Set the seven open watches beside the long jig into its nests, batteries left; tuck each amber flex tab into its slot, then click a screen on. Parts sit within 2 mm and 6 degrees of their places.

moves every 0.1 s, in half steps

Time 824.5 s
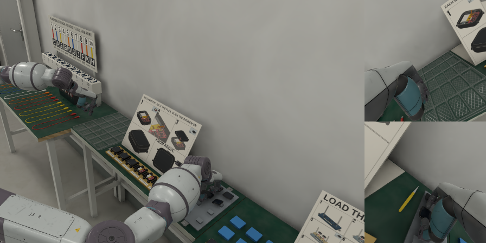C529 R547714474506600496570499571016t524532634i526583636m508554593e469655357 L383688593501600500430500428000t530446600i526440654m508446593e248639578

Rt500501498i500497498m500500497
Rm500499496
Rt500504499i500497499
Rm500500496
hold
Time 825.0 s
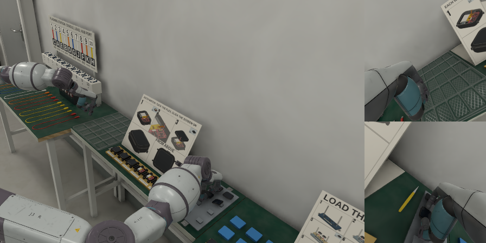C529 R547714474506600496570499571015t524533633i526582635m508554588e469655357 L383688593501600500430500428000t530446600i526440654m508446593e248639578

R500496500m500500497
R500488500t500502499m500501497
R500480500
R500476500
R500484500
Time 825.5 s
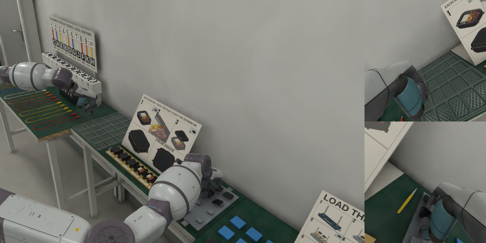C529 R547711473506600496570499571015t524533633i526582635m508555584e469654357 L383688593501600500430500428000t530446600i526440654m508446593e248639578

hold
hold
R489486502
R473474501e498484482
R449476497e494486467
